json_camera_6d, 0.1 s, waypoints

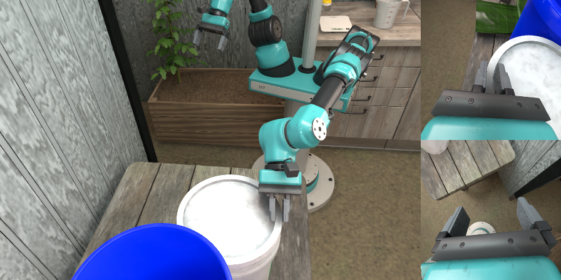R -7 -360 1167, -30 95 11, -88 -32 34, 94. L 156 175 709, -7 97 -23, -99 -3 16, 18. Camera 898, -9 -74 -67
{"right": {"position": [-0.007, -0.360, 1.167], "rotation": [-0.358, -0.007, -0.934, -0.885, -0.317, 0.341], "gripper": 0.094}, "left": {"position": [0.156, 0.175, 0.709], "rotation": [-0.148, -0.241, -0.959, -0.987, -0.030, 0.160], "gripper": 0.018}}

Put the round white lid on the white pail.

{"right": {"position": [-0.007, -0.360, 1.167], "rotation": [-0.358, -0.007, -0.934, -0.885, -0.317, 0.341], "gripper": 0.094}, "left": {"position": [0.155, 0.175, 0.708], "rotation": [-0.147, -0.243, -0.959, -0.986, -0.039, 0.162], "gripper": 0.000}}
